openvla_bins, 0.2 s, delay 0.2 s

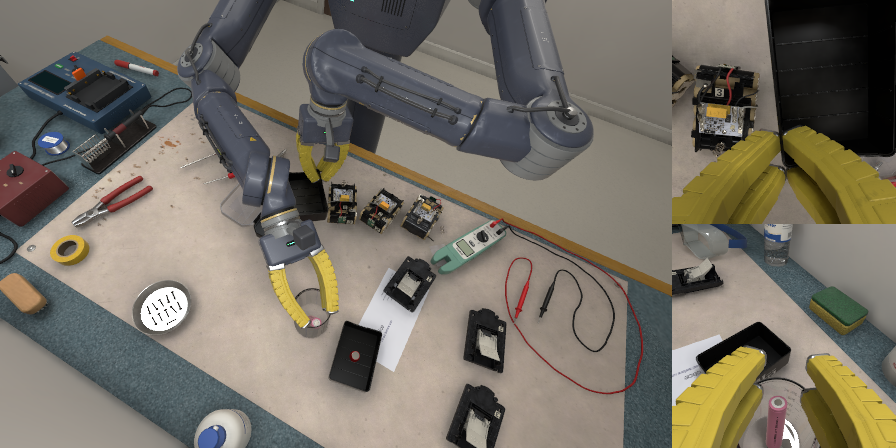R -32 152 535, 35 94 3, -89 34 -29, 29. L -39 -107 689, -15 62 77, -96 10 -26, 0. Camera 660, 8 -50 -86

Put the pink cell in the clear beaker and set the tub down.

123 109 117 157 144 139 99 136 148 121 126 138 144 0
